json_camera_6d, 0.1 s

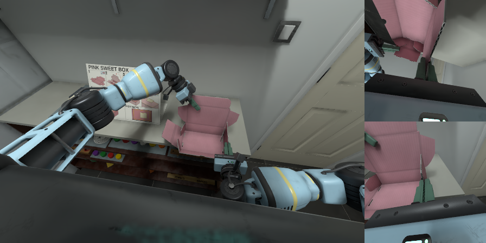R 198 107 561, 20 -56 81, 98 4 -22, 2. L 73 -68 609, 62 65 44, 17 -66 73, 3. Base. Head 9 49. Camera 1418, 0 -66 -75
{"right": {"position": [0.198, 0.107, 0.561], "rotation": [-0.090, -0.830, -0.550, 0.975, 0.039, -0.218], "gripper": 0.002}, "left": {"position": [0.073, -0.068, 0.609], "rotation": [-0.763, 0.384, 0.520, 0.169, -0.658, 0.734], "gripper": 0.003}, "base": [0.000, 0.000, 0.000], "head": [0.151, 0.850]}

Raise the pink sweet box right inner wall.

{"right": {"position": [0.187, 0.105, 0.562], "rotation": [-0.192, -0.824, -0.533, 0.957, -0.036, -0.289], "gripper": 0.000}, "left": {"position": [0.074, -0.068, 0.609], "rotation": [-0.761, 0.390, 0.518, 0.164, -0.657, 0.736], "gripper": 0.000}, "base": [0.000, 0.000, 0.000], "head": [0.151, 0.850]}
